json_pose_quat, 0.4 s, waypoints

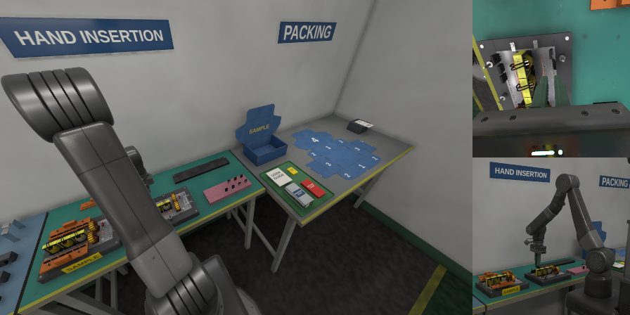R 519 40 98, 0 0 -100, 100 -1 0, 9. Base. Camera -95 -44 701, 67 -41 -62, -52 -85 0
{"arm": {"position": [0.519, 0.040, 0.098], "rotation": [0.001, -0.711, -0.704, -0.001], "gripper": 0.009}, "base": [0.000, 0.000, 0.000]}

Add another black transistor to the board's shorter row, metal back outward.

{"arm": {"position": [0.478, -0.109, 0.120], "rotation": [0.002, -0.711, -0.703, -0.001], "gripper": 0.013}}
